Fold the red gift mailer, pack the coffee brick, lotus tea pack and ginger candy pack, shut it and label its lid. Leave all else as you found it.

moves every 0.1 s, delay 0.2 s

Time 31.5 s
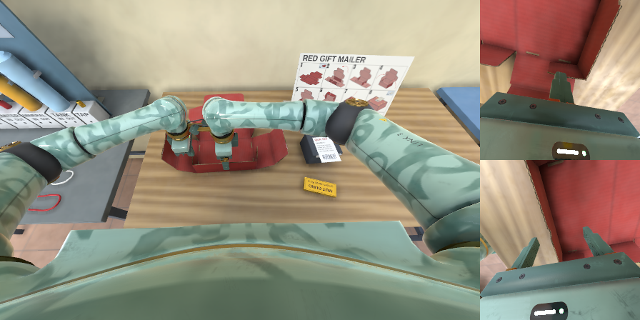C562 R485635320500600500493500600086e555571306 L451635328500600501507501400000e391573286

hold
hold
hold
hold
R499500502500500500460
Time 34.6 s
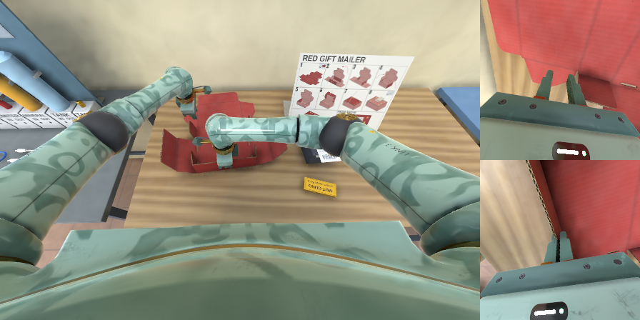C562 R484644321500600501492499600004e553574304 L446644384498597526506526404028e427571303

hold
hold
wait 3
L499501501
hold
hold
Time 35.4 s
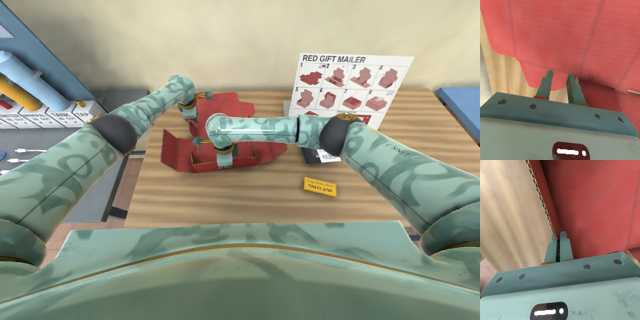C562 R484644321500600501492499600004e553574304 L445646384498596527506528404028e428572303

hold
R500507500499500500500 L495501500500498500500
R500507500499498500500 L490501499500496500500
R500507500499497500500 L488500499500495500500
R500507500499497500500 L489500500500496500500
L493500500
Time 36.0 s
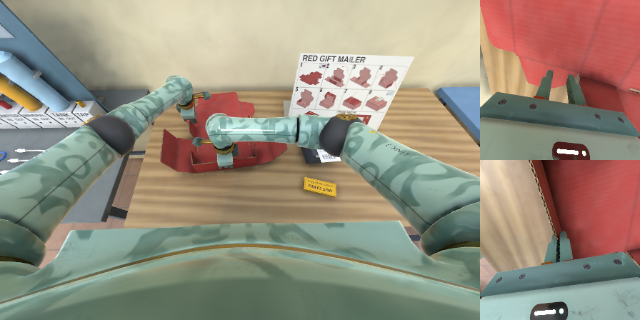C562 R484644321500600500488499599003e553574304 L442646384497596528511528405028e425572302

hold
hold
hold
L501494495
L502486489499499500500
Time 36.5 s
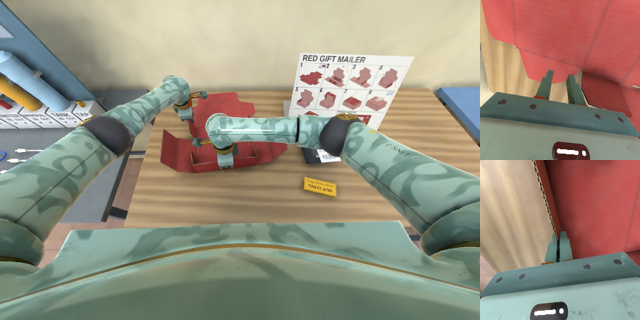C562 R484644321500600501487499599003e553574304 L440646384496596528512528405028e424572302

L501481485498499500500
L502479483496500499500
L503479480494500499500e479493496
L504481477493500499500
L504484474493500499500
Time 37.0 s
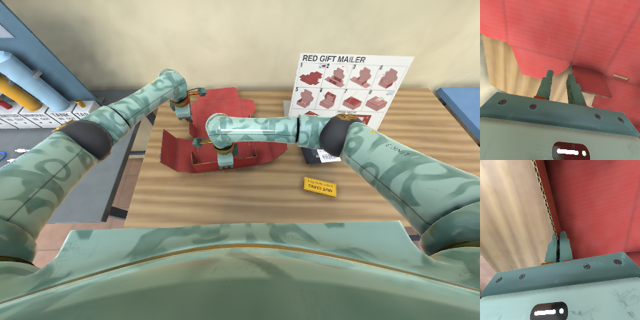C562 R484644321500600500487500599003e553574304 L442636375497597523513523404027e411572299

L504488472493500499500
L505494470493500499500
L505500469492500499500
L506505469491500498500
L505508470490500498500
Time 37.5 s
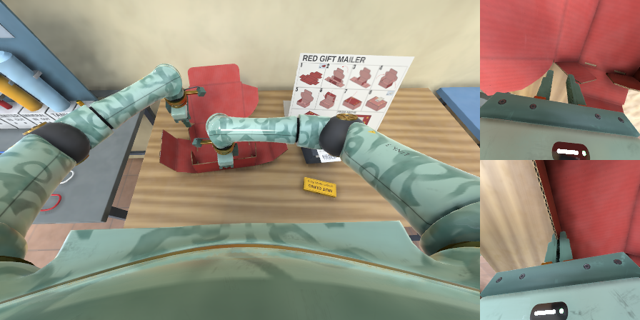C562 R484644321499600500487500599003e553574304 L444631360498599512514512402027e403571295

L505509470491501499500
L504508471494501499500
L504507472
L503506474498500500500
L504506475
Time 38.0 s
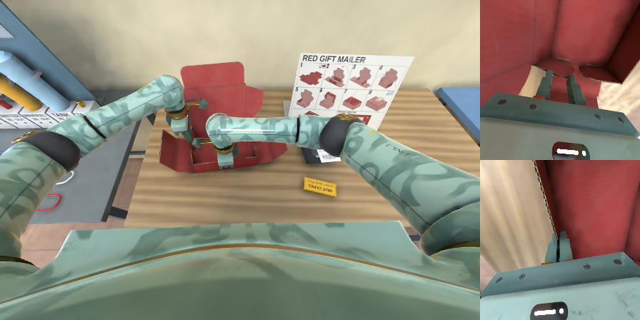C562 R484644321499600500487500599003e553574304 L447634344500600501513501401029e397573291

L503506479
L502507488
L500508496
L500506500
hold
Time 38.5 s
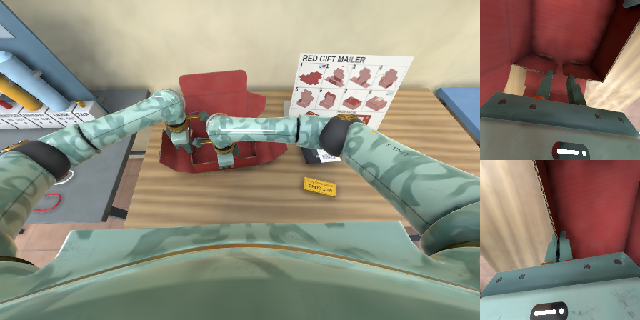C562 R484644321499600500487500599003e553574304 L448636336500600500513500401028e394574288

hold
R500504500499500499540
R501498500499500499540
R503477501500500500536
R508458503500501500500
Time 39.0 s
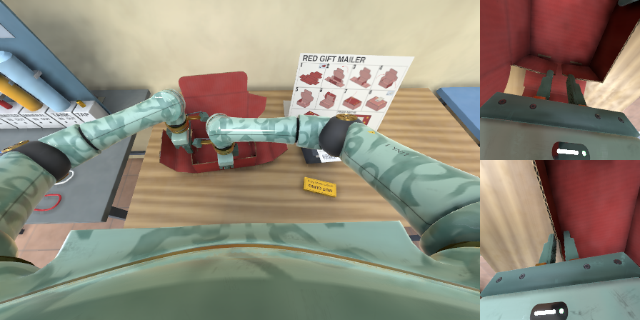C562 R485644320500600500487500599044e553574304 L448636335500600500513500401028e394574288

R519461508499507500500
R529472512499514500500
R539484516498520500500
R546491520498524500500
R549495521498525500500
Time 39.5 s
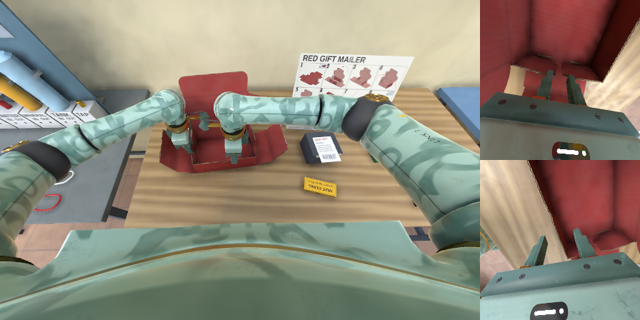C562 R494628324499600500501500600053e562565308 L448636335500600500513500401028e394574288

R549495521498525500500
R548496521497526500500
R547496521497526501500
R547498522496525503500
R546501522495525504500
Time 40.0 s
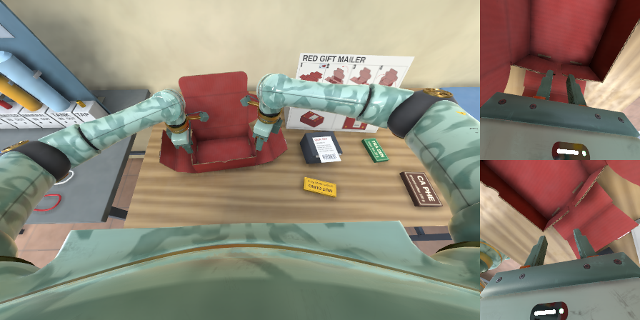C562 R522625336497600496551505586053e587559304 L448636335500600500513499401028e394574288

R545503523494525506500
R543504524493524508500
R542506524492524509500
R538510522493524510500
R520524513494523512500
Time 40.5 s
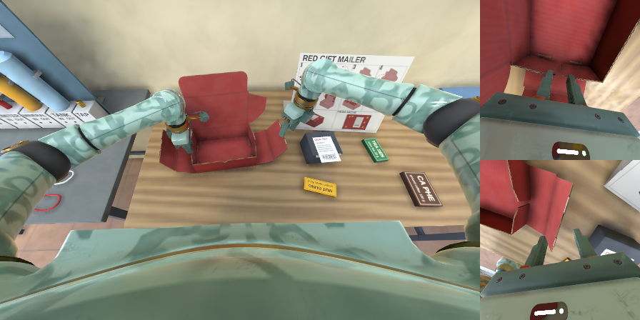C562 R546626349480597489582523552053e599559298 L448636335500600500513500401028e394574288

R500538503494521514500
R487546496495519515500
R484545493496517514500
R489529494498511508500
R495511497
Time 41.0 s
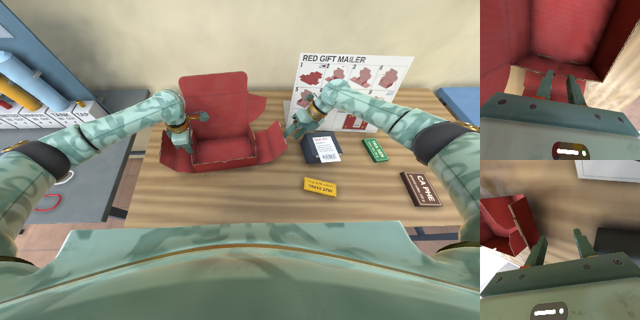C562 R549643351455589490587546518053e599568293 L448636335500600499513499401028e394574288

R499506498
hold
hold
R486503495500499503500
R473500492500499506500
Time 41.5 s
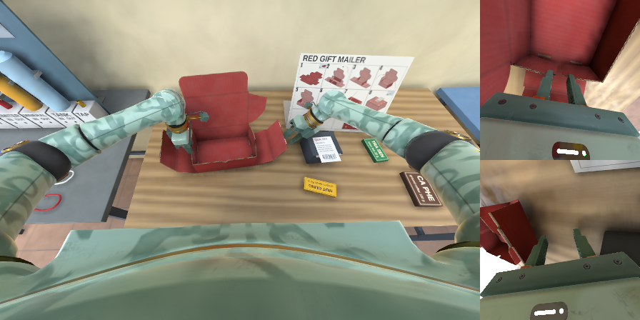C562 R548647350452587493587549512051e598573292 L448636335500600500513500401028e394574288

R464491492499499508500 L500504502
R463483493499499509500
R465480495499499509500
R464484494499499509500
R462489493499499508500
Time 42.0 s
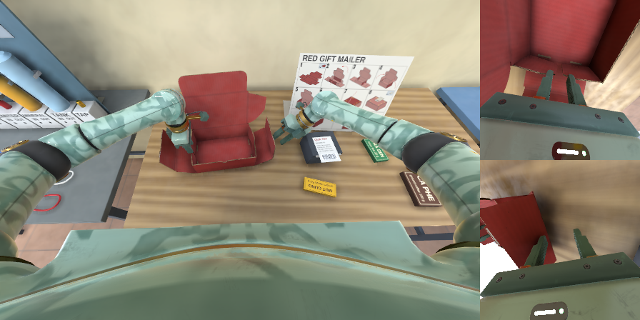C562 R532641347442581492580559512052e596574292 L448636335500600500513500401028e394574288

R462493493499499505500
R463497493
R465502493500499497500
R468503494501499494500e484496511
R472503494501499492500
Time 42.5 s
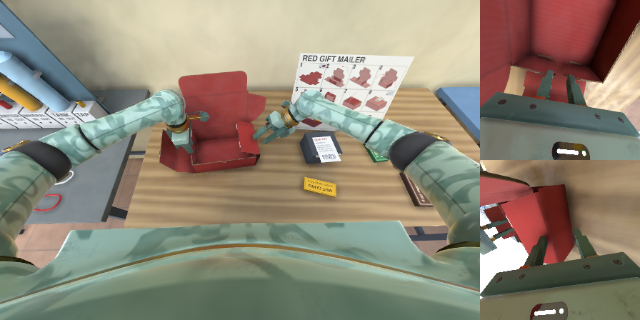C562 R513637345436576491575565511054e590576294 L448636336500600500513500401027e394574288

R481505496501499489500
R491507498502500486500
R497507499503500484500
R499507500503499484500
R499507500503499484500
